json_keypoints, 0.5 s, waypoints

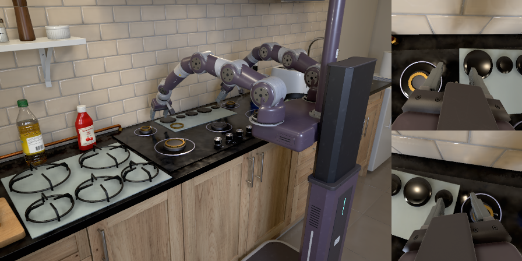R 716 -236 975, 50 17 -85, 34 -94 0, 64. L 723 235 976, 54 -12 -83, -23 -97 0, 64. Base. Camera -581 1111 1523, 70 -61 -38, -66 -75 -2
{"right": {"points": [656.2, -257.0, 1076.8, 701.7, -196.5, 974.6, 730.1, -275.5, 974.9]}, "left": {"points": [658.5, 249.0, 1076.0, 713.5, 193.6, 975.7, 732.5, 275.7, 976.1]}, "base": [0.0, 0.0, 0.000]}

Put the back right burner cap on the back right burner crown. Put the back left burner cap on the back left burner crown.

{"right": {"points": [669.2, -220.5, 1070.7, 704.1, -152.6, 969.0, 744.9, -226.0, 968.7]}, "left": {"points": [676.0, 141.7, 1076.5, 718.7, 73.8, 977.8, 756.0, 149.3, 977.9]}, "base": [-0.1, 0.0, 0.000]}
